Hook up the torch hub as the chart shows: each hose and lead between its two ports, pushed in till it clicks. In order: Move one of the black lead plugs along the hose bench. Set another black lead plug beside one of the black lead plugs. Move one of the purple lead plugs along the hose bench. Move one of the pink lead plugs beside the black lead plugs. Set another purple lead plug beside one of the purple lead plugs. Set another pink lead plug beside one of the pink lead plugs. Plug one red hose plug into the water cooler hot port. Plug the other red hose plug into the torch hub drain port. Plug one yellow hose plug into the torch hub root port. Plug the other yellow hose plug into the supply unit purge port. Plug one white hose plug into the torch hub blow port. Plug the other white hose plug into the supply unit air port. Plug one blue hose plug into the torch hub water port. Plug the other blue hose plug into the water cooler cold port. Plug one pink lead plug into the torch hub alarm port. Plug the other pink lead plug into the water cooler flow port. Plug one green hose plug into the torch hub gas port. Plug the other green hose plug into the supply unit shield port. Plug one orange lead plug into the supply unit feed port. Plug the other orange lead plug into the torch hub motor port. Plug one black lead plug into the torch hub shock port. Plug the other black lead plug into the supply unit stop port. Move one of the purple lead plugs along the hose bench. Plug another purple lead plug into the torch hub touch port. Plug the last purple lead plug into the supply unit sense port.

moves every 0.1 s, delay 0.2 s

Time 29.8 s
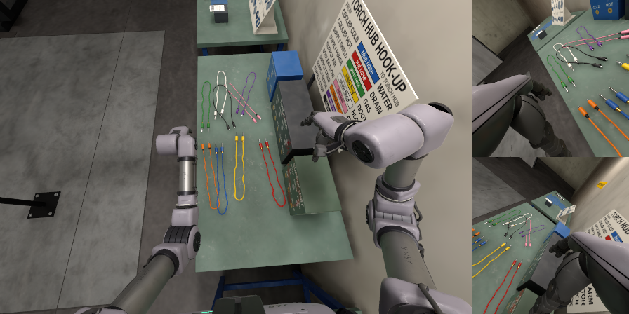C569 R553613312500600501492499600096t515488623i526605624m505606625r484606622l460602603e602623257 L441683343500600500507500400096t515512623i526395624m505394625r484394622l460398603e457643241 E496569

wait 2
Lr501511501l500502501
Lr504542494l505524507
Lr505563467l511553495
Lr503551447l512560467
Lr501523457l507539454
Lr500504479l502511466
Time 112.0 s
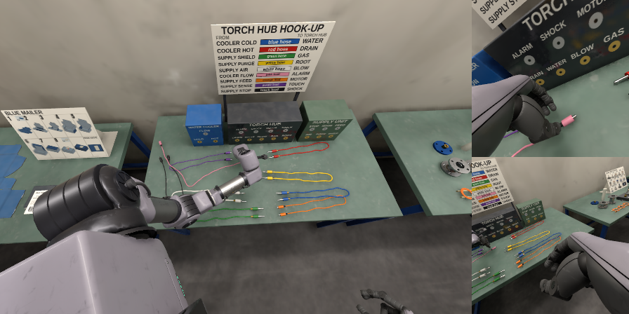C562 R585648220442572538567514573022t515529624i522566625m505566625r489540566l473538560e539630129 L509705361506600504530502405021t515471624i522435625m505435625r489460566l473462559e453651281 E558562

hold
L502506501
L504513502
L506518502
L505518501
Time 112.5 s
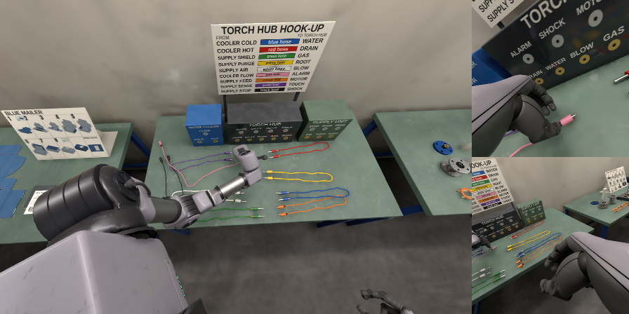C562 R585648220442572538567514573022t515528624i522566625m505566625r489540566l473538560e539630129 L510707362506600504530502405021t515471624i522435625m505435625r489460566l473462559e454651281 E558562

L503515501
L501510500
L500505500
hold
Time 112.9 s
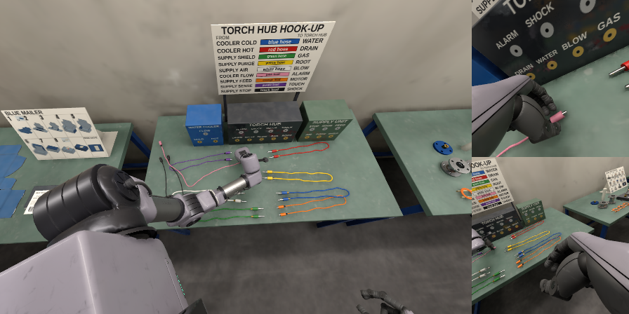C562 R585648220442572538567514573022t515528624i522566625m505566625r489540566l473538560e539630129 L512713362506600504530502405021t515471624i522435625m505435625r489460566l473462559e456651282 E558562

hold
Lt500497500i500503500m500503500
Lt500496500i500504500m500504500
Li500504500m500504500
Lt501495500i500505500m500504500
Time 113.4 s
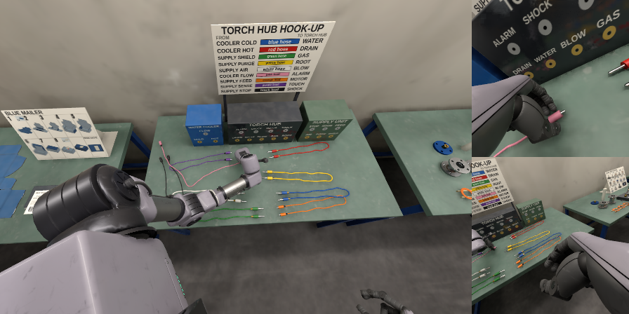C562 R585648220442572538567514573022t515528624i522566625m505566625r489540566l473538560e539630129 L512714362506600504530502405017t514470624i522438625m505438625r489460566l473462559e456651282 E558562

Lt501495500i500505500m500504500
Lt500494500i500505500m500504500
Lt500494500i500505500m500504500
Lt501496499i500501500m500501500
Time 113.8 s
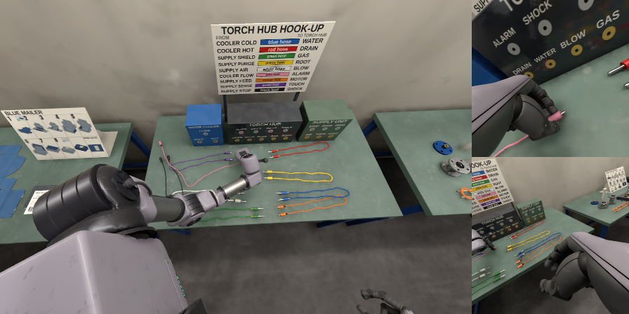C562 R585648220442572538567514573022t515528624i522566625m505566625r489540566l473538560e539630129 L512713362506600504530502405012t515469625i521442626m505442625r489460566l473462559e456651282 E558562

Lt502483494i499507497m500506497r500500498l500500499
Lt504469486i499513493m500512493r500500497l500500497
Lt505462480i498519491m500517490
Lt505464482r500500497
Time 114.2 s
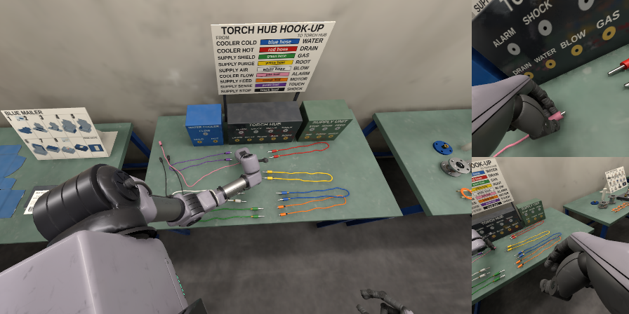C562 R585648220442572538567514573022t515529624i522566625m505566625r489540566l473538560e539630129 L512714362506600504530502405008t515466624i521443625m505443625r489460564l473462558e456651282 E558562

Lt505464482r500500497l500500498
Ll500500498
Lr500500497l500500498
Ll500499498
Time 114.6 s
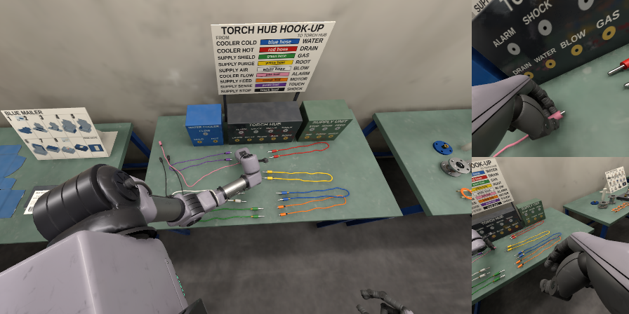C562 R585648220442572538567514573022t515528624i522566625m505566625r489540566l473538560e539630129 L512714362506600504530502405007t514465624i521443625m505443625r489460560l473462555e456651282 E558562

L497496499t504470487i499516494m500514493r500499497l500499498
L494487499t504474489i499513495m500511494r500499497l500499498
L483477497t503478491i499512495m500510495l500499498
L467470494500499500500t503480493i499511496r500499498
L453472489500497500500t503482494m500509496l500499499
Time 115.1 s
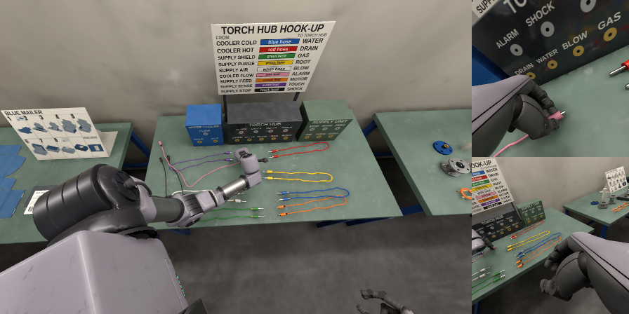C562 R585648220442572538567514573022t515528624i522566625m505566625r489540566l473538560e539630129 L509708362506600504530502405007t515465624i521443625m505442625r488459557l473461552e452651281 E558562

L446476488500495500500t502483494i499510496r500499499l500499499
L443481488500493500500t502483494i499509496m500508496r500499500
L442484489499491500500t502484495i499508497m500507497
L442488491499490501500
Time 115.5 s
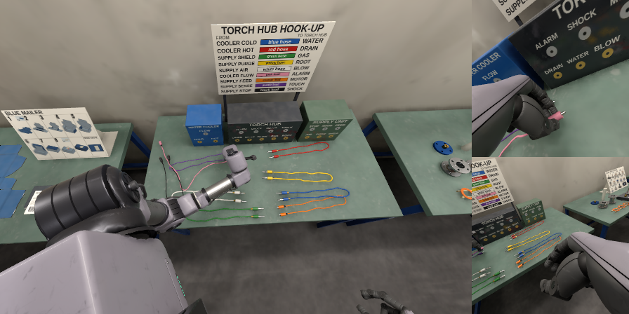C562 R585648220442572538566514573022t515528624i522566625m505566625r489540566l473538560e539630129 L490699357507600505535502406008t515466624i521443625m505443625r488458555l472460551e430651278 E558562

L442490494500489501500
L442492497500487501500t502485495
L444494500499486500500
L446497504499486500500
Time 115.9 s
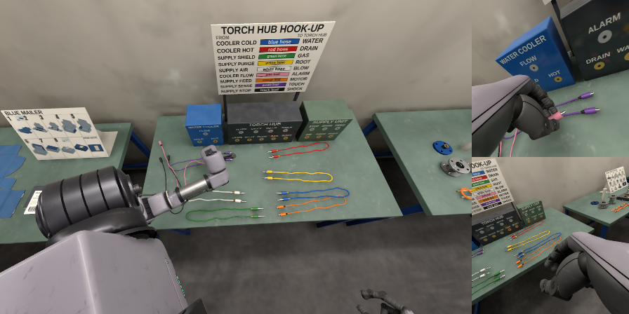C562 R585648220442572538566514573022t515529624i522566625m505566625r489540566l473538560e539630129 L466694354506600506548502413008t515466624i521443625m505443625r488457556l472460551e406644281 E558562

L446499506500486501500
L448500508500485501500
L449501510499484500500
L450502514499484500500
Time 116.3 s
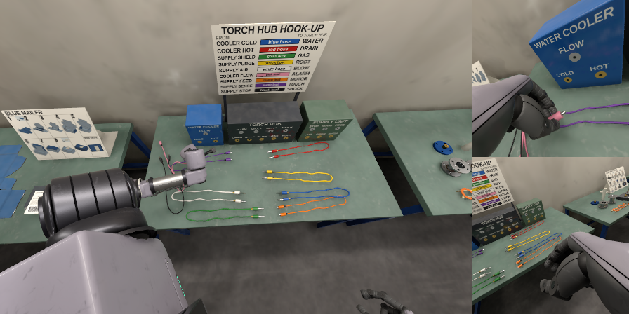C562 R585648220442572538566514573022t515529624i522566625m505566625r489540566l473538560e539630129 L442693355505600506566502424008t515466624i521443625m505443625r488457556l472460551e386626293 E558562

L450504516500484501500
L452505518500484501500
L454506521500484500500
L457507527500484500500
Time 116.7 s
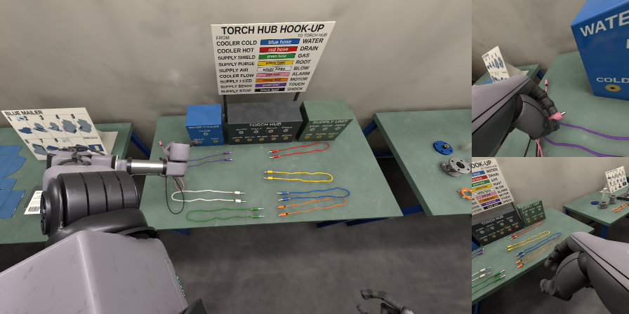C562 R585648220442572538566514573022t515529624i522566625m505566625r489540566l473538560e539630129 L421694361503600507581502442008t515466624i521443625m505443625r488457556l472460551e377603312 E558562

L460510532499484500500
L467513538499485501500
L474516544500486501500
L481522540500488500500
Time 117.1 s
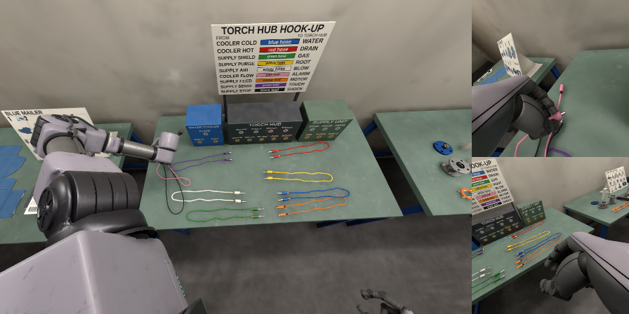C562 R585648220442572538567514573022t515528624i522566625m505566625r489540566l473538560e539630129 L403698374502600507593501462008t515466624i521443625m505443625r488457556l472460551e381597320 E558562

L486528533500490500500
L491530522500493501500
L498526510501496501500
L501517502501499501500
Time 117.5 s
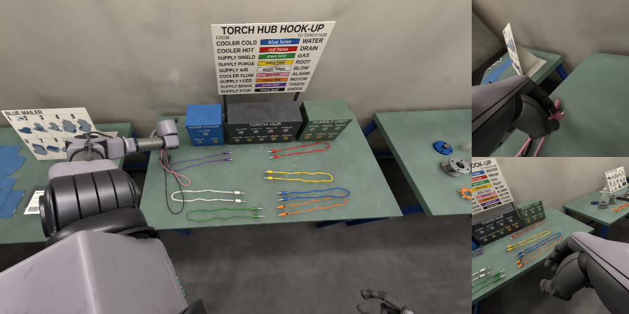C562 R585648220442572538567514573022t515528624i522566625m505566625r489540566l473538560e539630129 L395708390501600506598501479008t515466624i521443625m505443625r488457556l472460551e393619316 E558562

L501509500
hold
hold
hold
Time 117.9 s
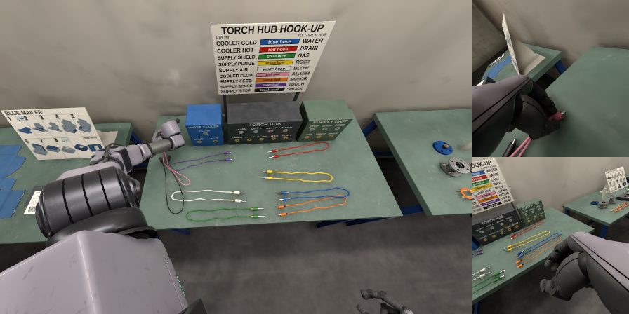C562 R585648220442572538567514573022t515528624i522566625m505566625r489540566l473538560e539630129 L394713392500600507598502481008t515466624i521443625m505443625r488457556l472460551e398624315 E558562

Lt500493498i500504499m500503499
Lt500499500i500501500m500499500
Lt500501500i500499500
Lm500499500
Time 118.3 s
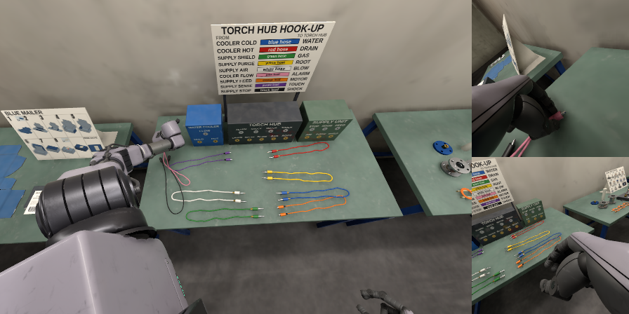C562 R585648220442572538567514573022t515528624i522566625m505566625r489540566l473538560e539630129 L394713392499600507598502481009t515467625i521443625m505443625r488457556l472460551e398624315 E558562

Lt500500499i500499500m500498500
Lt500500499i500498500
Lt500504500i501495500m500493501
Lt500506500i501493500m500490501r500502505l500501504
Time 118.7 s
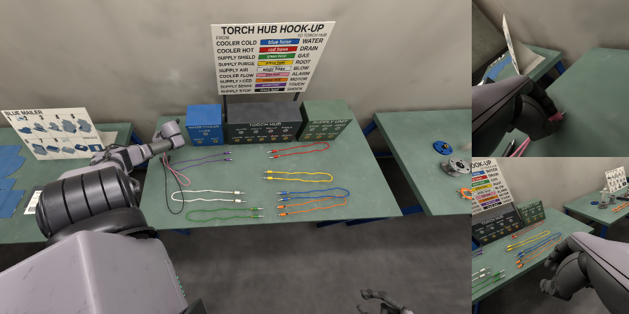C562 R585648220442572538567514573022t515528624i522566625m505566625r489540566l473538560e539630129 L394713392499600507598502481012t515469624i521441625m505442624r488457556l472460551e398624315 E558562

Lt500504500m500489501r500503506l501503505
Lt500501500m500492501r500503507l501502506
Lt500499500r500501505l500501505
Lr500500504
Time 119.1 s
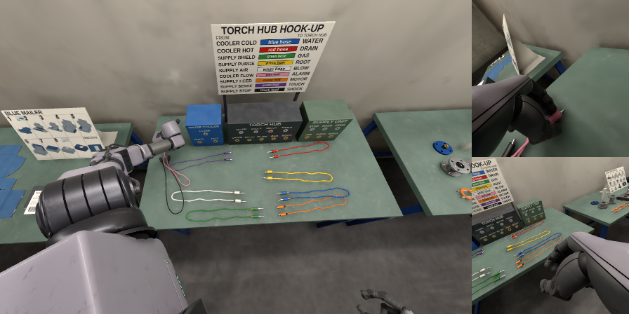C562 R585648220442572538567514573022t515528624i522566625m505566625r489540566l473538560e539630129 L394713392499600507598502481025t515473624i522435625m505432625r489460562l473462556e398624315 E558562

Lt500499500l500500502
Lm500499500
Lm500500501r500500501
Lm500501500
L500499495
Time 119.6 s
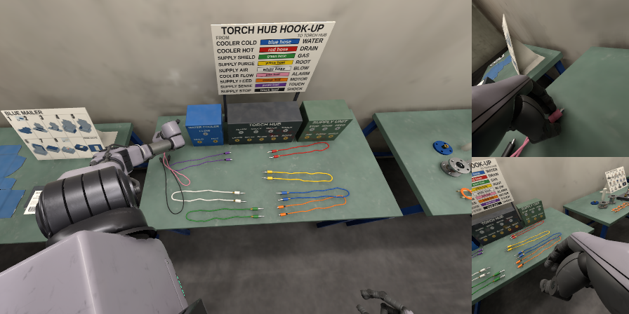C562 R585648220442572538567514573022t515528624i522566625m505566625r489540566l473538560e539630129 L395713391499600507598502481024t515472624i522434625m505431625r489460566l473462559e398625314 E558562

L500496486m500502500
L500493478m500502500
L501490472m500502500
L501487483
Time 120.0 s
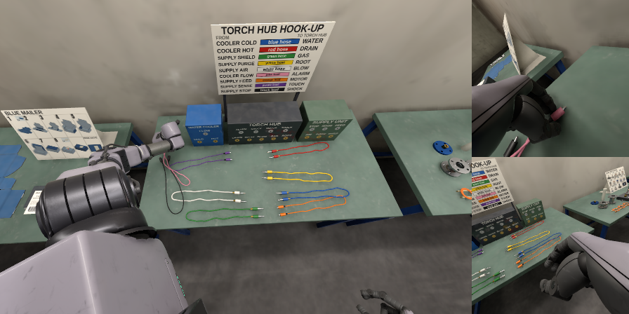C562 R585648220442572538567514573022t515529624i522566625m505566625r489540566l473538560e539630129 L395712388500600507598502481023t515472624i522434625m505433626r489460566l473462559e392621313 E558562

L499485503
L498485519
L498489521
L498494514
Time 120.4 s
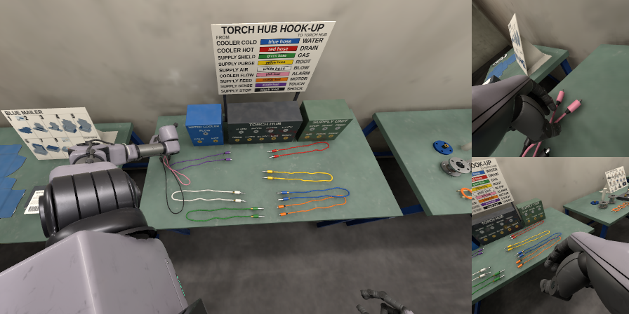C562 R585648220442572538567514573022t515529624i522566625m505566625r489540566l473538560e539630129 L395707384500600508598502481023t515472624i522434625m505434625r489460566l473462559e387613316 E558562

hold
hold
hold
L502492504502501499500
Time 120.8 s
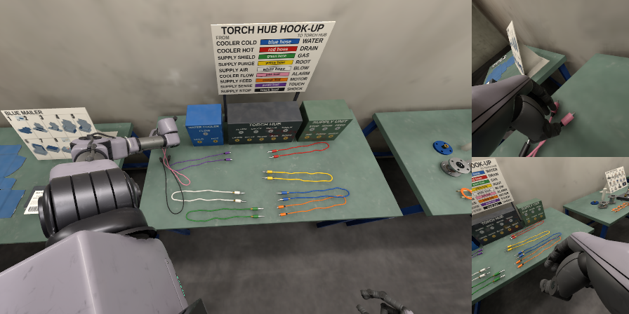C562 R585648220442572538567514573022t515529624i522566625m505566625r489540566l473538560e539630129 L394705389500600507598502481023t515472624i522434625m505434625r489460566l473462559e389613317 E558562

L507483508503503499500
L518474509503506497500
L531472503502509495500
L539478490498510494500
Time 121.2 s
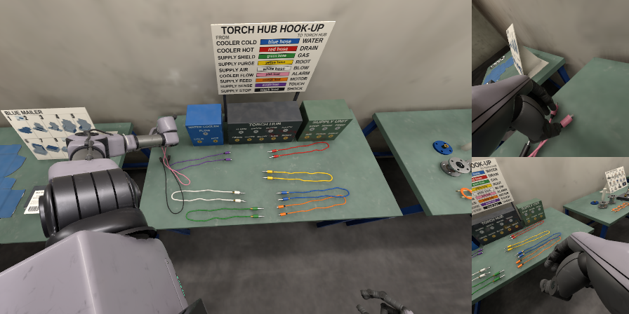C562 R585648220442572538567514573022t515529624i522566625m505566625r489540566l473538560e539630129 L398698391502599511597500476023t515472624i522434625m505434625r489460566l473462559e386604321 E558562

L542489477493509495500
L540496467489509495500
L536500462487509496500
L531502462486508496500
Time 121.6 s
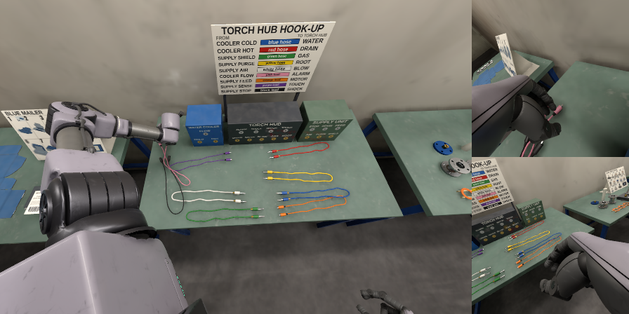C562 R585648220442572538566514573022t515529624i522566625m505566625r489540566l473538560e539630129 L413692385510599505593493465023t515472624i522434625m505434625r489460566l473462559e388585333 E558562

L529503462485508496500
L528501465485510495500
L528500468486511494500e504497503
L527498474487511494500e502500502
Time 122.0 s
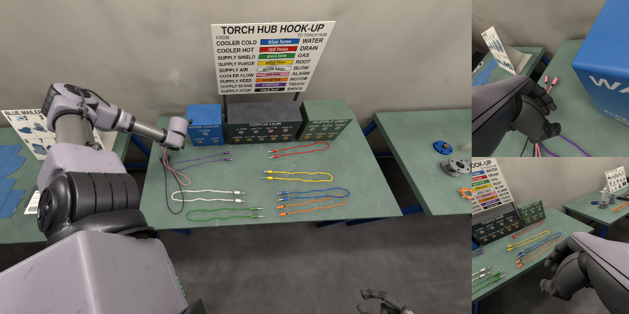C562 R585648220442572538567514573022t515529624i522566625m505566625r489540566l473538560e539630129 L426693368515598484587480456023t515472624i522434625m505434625r489460566l473462559e391582336 E558562

L528497477487512493500e500505499
L528497481488513491500e499507497
L528496483489513490500e496512494
L530495484491513490500e496515493
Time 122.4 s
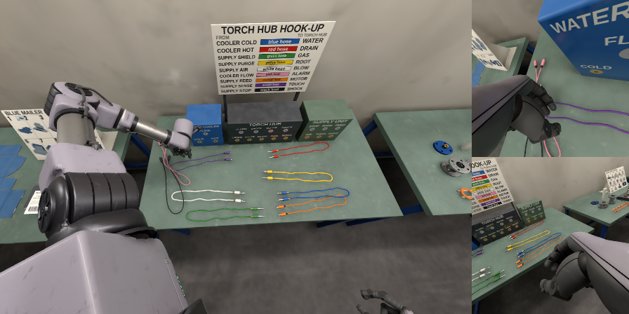C562 R585648220442572538567514573022t515529624i522566625m505566625r489540566l473538560e539630129 L439691355520590461574461446023t515472624i522434625m505434625r489460566l473462559e391583335 E558562

L531494486492514490500e497517493
L531493487492515489500e499516494
L531492487493515488500e499516493
L531492487494515488500e500517492
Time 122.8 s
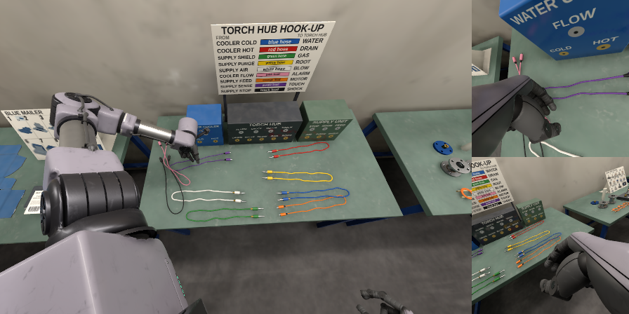C562 R585648220442572538567514573022t515528624i522566625m505566625r489540566l473538560e539630129 L450689349522582448558446439023t515472624i522434625m505434625r489460566l473462559e389590332 E558562

L530491488494515488500e502517494
L532489489495516487500
L532488489496516486500
L531488489497516486500
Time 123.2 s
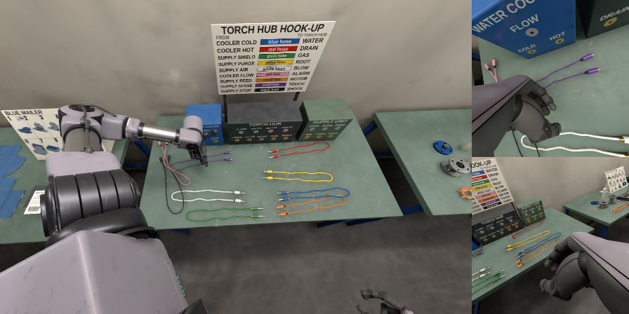C562 R585648220442572538567514573022t515528624i522566625m505566625r489540566l473538560e539630129 L464684344523573435533432435023t515472624i522434625m505434625r489460566l473462559e390598330 E558562

L532486489498517485500
L531485490498517485500
L531485490499517485500
L530485491500516486500
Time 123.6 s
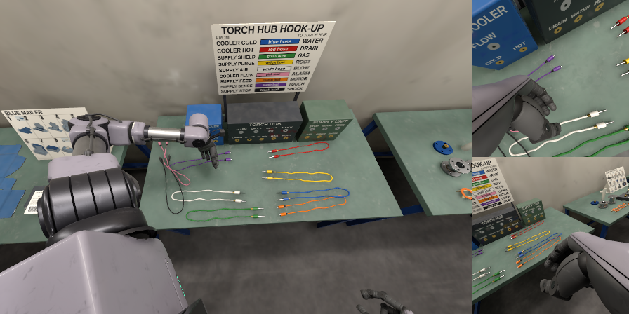C562 R585648220442572538567514573022t515528624i522566625m505566625r489540566l473538560e539630129 L477678338520566427501426433023t515472624i522434625m505434625r489460566l473462559e393605328 E558562

L529484490501516486500
L529483491501516485500
L527483491502515485500
L526483491503515485500
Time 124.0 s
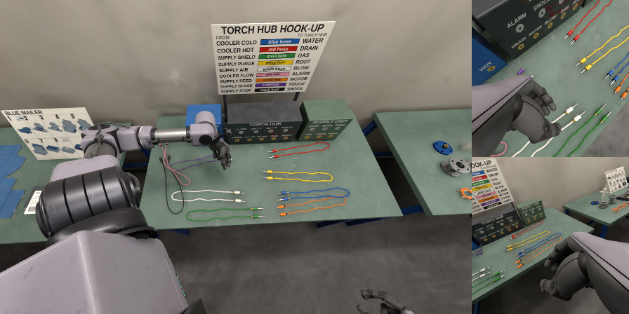C562 R585648220442572538567514573022t515528624i522566625m505566625r489540566l473538560e539630129 L491671334514562423466430437023t515472624i522434625m505434625r489460566l473462559e398613325 E558562

L525483492503515485500
L524484492503514486500
L523483492504514486500
L521484492504513487500
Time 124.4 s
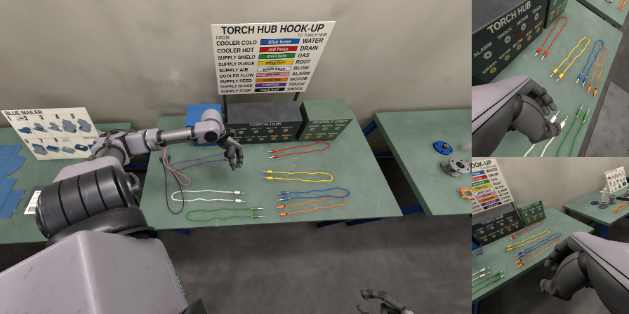C562 R585648220442572538567514573022t515528624i522566625m505566625r489540566l473538560e539630129 L502663330510563423438443445023t515472624i522434625m505434625r489460566l473462559e403619324 E558562

L521484493504512487500
L520484493504512487500
L519484493505512487500
L518485494505511488500
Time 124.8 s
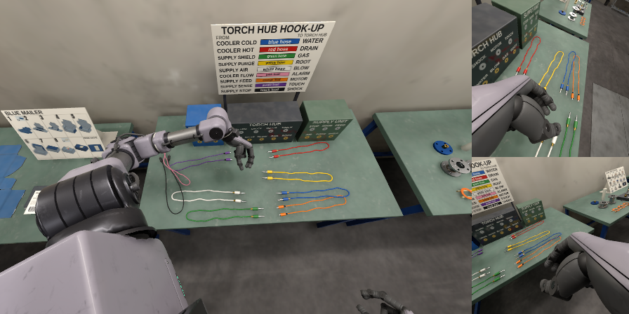C562 R585648220442572538567514573022t515528624i522566625m505566625r489540566l473538560e539630129 L509657327508566425422458454023t515472624i522434625m505434625r489460566l473462559e409625323 E558562

L518485494505510488500
L516486494504509489500
L513488494504508491500
L509491496503506493500
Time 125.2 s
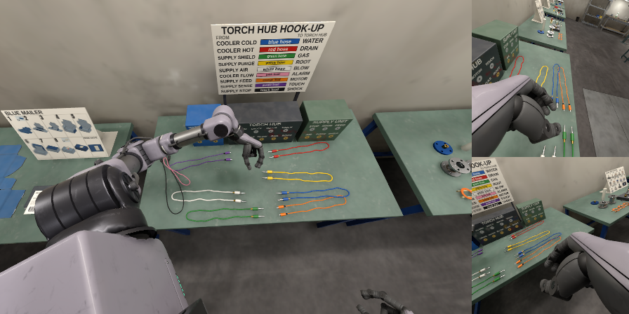C562 R585648220442572538567514573022t515529624i522566625m505566625r489540566l473538560e539630129 L517651325509570429409476466023t515472624i522434625m505434625r489460566l473462559e415629322 E558562

L506494498502504495500
L503497499
hold
hold
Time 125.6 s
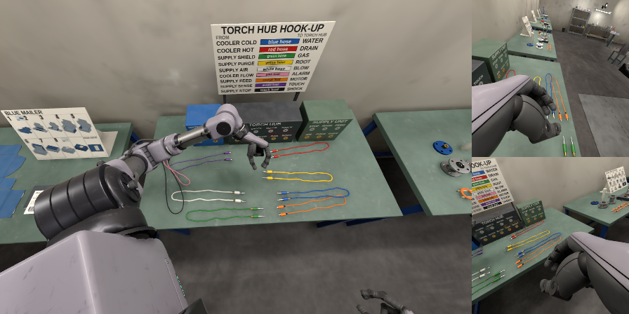C562 R585648220442572538567514573022t515528624i522566625m505566625r489540566l473538560e539630129 L521648323509572431405486472023t515472624i522434625m505434625r489460566l473462559e418630321 E558562

hold
hold
B500501504
B500503511
L500500501 B501505520
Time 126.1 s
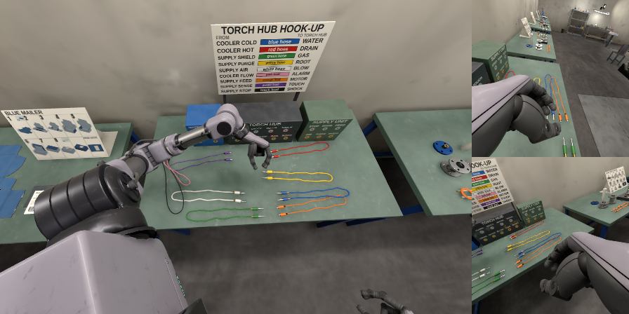C562 R585648220442572538567514573022t515528624i522566625m505566625r489540566l473538560e539630129 L521648323510572431405486472023t515472624i522434625m505434625r489460566l473462559e418630321 E558562

B502507528
B502509537
B503512545
B503514551
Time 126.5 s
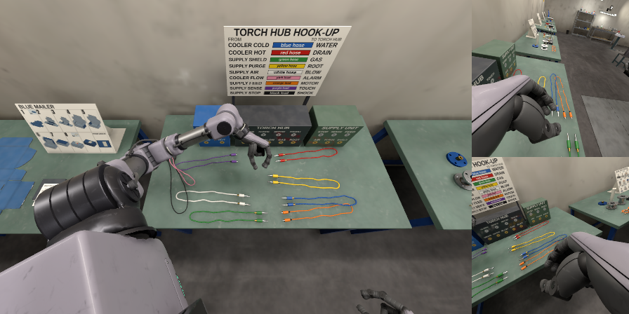C562 R585648220442572538567514573022t515529624i522566625m505566625r489540566l473538560e539630129 L521648323510572431405486472023t515472624i522434625m505434625r489460566l473462559e418630322 E558562

B503515557
B503516563
B503518569
B504519574
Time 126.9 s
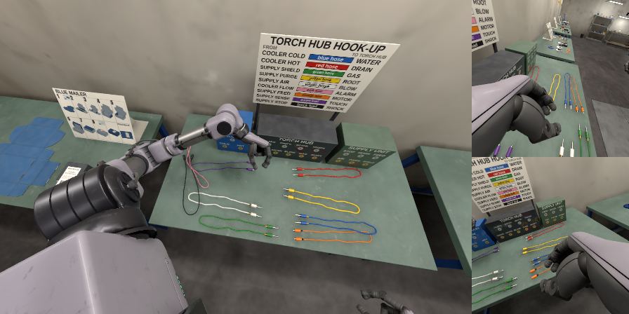C562 R585648220442572538566514573022t515529624i522566625m505566625r489540566l473538560e537630126 L521648323510572431405486472023t515472624i522434625m505434625r489460566l473462559e421630322 E558562

B504520578
B504521582
B504522583
B504523586
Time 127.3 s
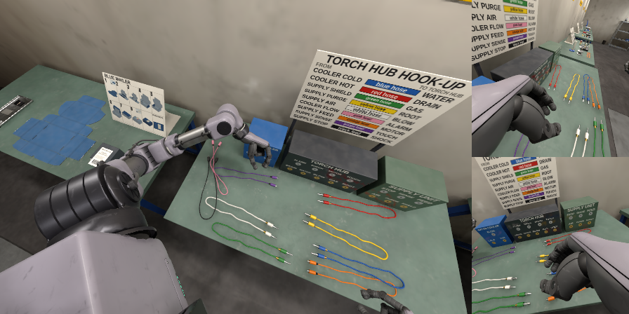C562 R585648220442572538566514573022t515528624i522566625m505566625r489540566l473538560e536630126 L521648323510572431405486472023t515472624i522434625m505434625r489460566l473462559e422630322 E558562

B504523585
B504522586
B504521583
B504521580
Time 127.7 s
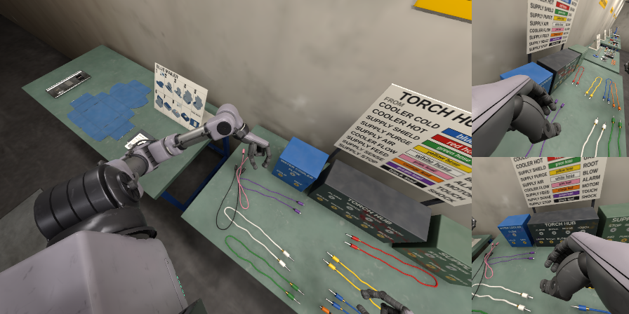C562 R585648221442572538566514573022t515529624i522566625m505566625r489540566l473538560e536630126 L521648324510572431405486472023t515472624i522434625m505434625r489460566l473462559e422630322 E558562

B504520577
B504520576
B503519572
B503517566
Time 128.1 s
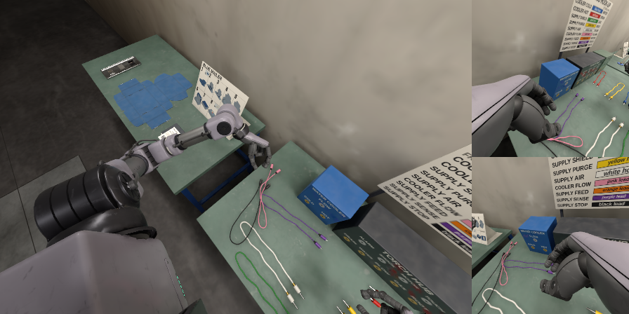C562 R585648220442572538566514573022t515529624i522566625m505566625r489540566l473538560e537630126 L521648323510572431405486472023t515472624i522434625m505434625r489460566l473462559e421630322 E558562

B503515558
B503514554
B503512545
B502510539
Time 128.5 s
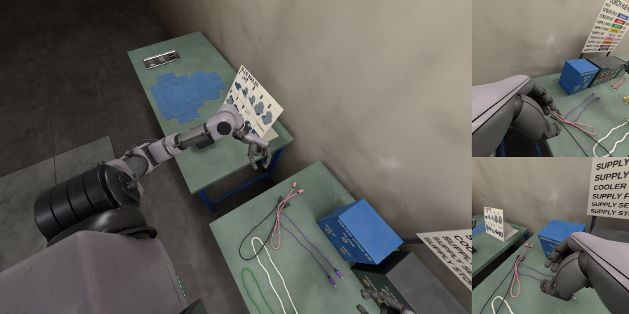C562 R585648221442572538566514573022t515529624i522566625m505566625r489540566l473538560e539630129 L521648324510572431405486472023t515472624i522434625m505434625r489460566l473462559e418630321 E558562

B502508530
B501506523
B501503514
hold
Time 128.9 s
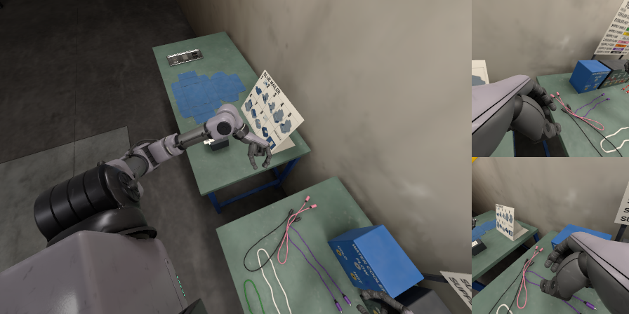C562 R585648221442572538566514573022t515529624i522566625m505566625r489540566l473538560e538630129 L521648324510572431405486472023t515472624i522434625m505434625r489460566l473462559e419630321 E558562

hold
hold
hold
hold
